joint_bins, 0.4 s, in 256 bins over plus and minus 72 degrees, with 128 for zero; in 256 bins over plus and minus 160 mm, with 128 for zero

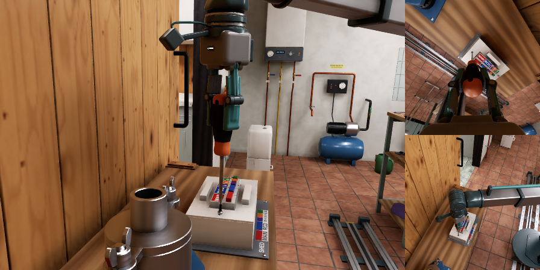R joints -32 95 155 155 0 -96 167, 701 400 226, 0 -1 -100, 70 -71 0, 32. Torso joints 691. Camera 629 918 309, 19 -96 -21, -98 -20 2

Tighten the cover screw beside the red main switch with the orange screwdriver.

128 129 128 128 128 127 108 2 128
